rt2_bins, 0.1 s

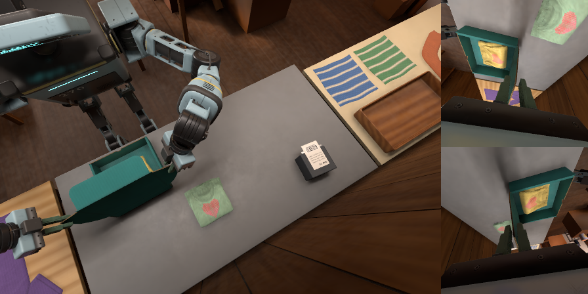R 599 -180 265, 0 54 -84, -100 0 0, 13. L 596 161 280, 2 -47 -88, 100 1 1, 19. Base. Camera 822 201 956, -28 19 -94, 49 87 2

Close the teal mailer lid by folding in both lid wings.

0 128 128 128 124 128 128 226 128 127 126 128 128 128 210 128 128 128
